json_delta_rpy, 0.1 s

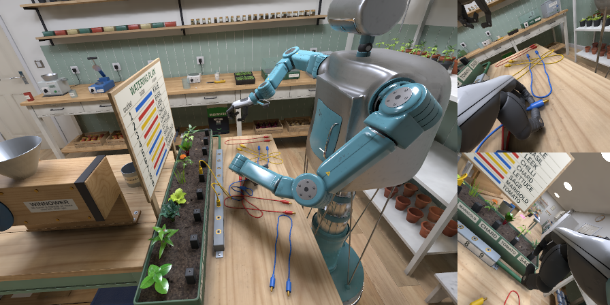R 444 -332 175, 36 0 -93, 93 0 36, 12, tips 17 28 106, 18 66 108, 6 44 74. L 371 -45 -4, -33 -1 -94, -4 100 0, 1, tips 18 -34 106, 18 -57 108, 6 -44 64. Base. Camera 479 717 652, 1 -84 -54, -100 3 -7

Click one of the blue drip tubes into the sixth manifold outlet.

{"left": {"position": {"x": 0.6, "y": 0.3, "z": 6.8}, "rotation": {"roll": 0.0, "pitch": -0.5, "yaw": 0.2}, "grip": 0.00, "thumb": {"thumb_x": 0.0, "thumb_y": -1.4, "thumb_z": -0.5}, "index": {"index_x": 0.2, "index_y": 1.4, "index_z": -1.3}, "middle": {"middle_x": 0.0, "middle_y": -1.0, "middle_z": -0.4}}}
